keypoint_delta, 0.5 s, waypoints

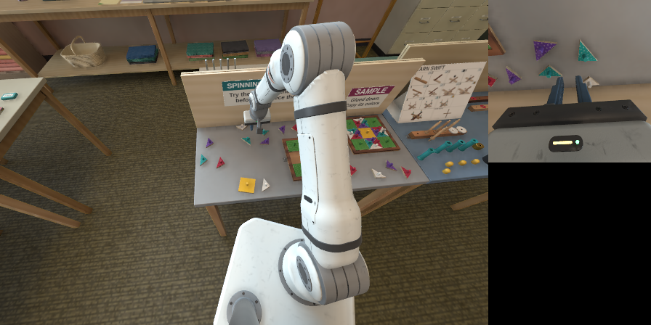R 52 656 615, -3 96 29, -99 1 -13, 22. Base. Camera 736, 0 84 54, 100 0 0

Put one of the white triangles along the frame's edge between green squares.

R441530547498494519498493520 B500500500
